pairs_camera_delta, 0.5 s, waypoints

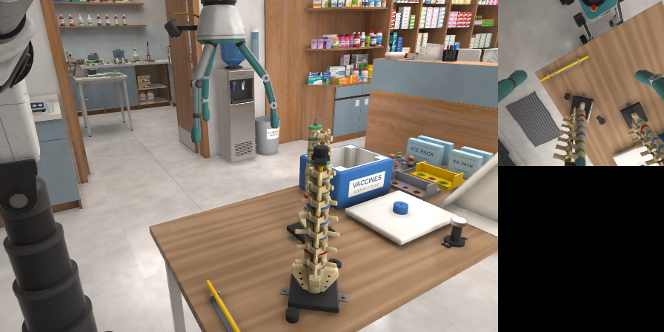R -44 -79 637, 3 94 35, 49 -32 81, 168, tips 0 -90 200, 78 45 200, -79 45 200. Base. Camera 566, -3 -93 -36

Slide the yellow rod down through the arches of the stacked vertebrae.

position x=+14 y=+47 z=+81 rotation rx=-9.9 ry=-10.6 rz=-7.5 grip=-43 thumb thumb_x=+0 thumb_y=+23 thumb_z=+0 index index_x=-20 index_y=-12 index_z=+0 middle middle_x=+19 middle_y=-10 middle_z=+0 | base forward=+0 left=+0 turn_left=+0.0
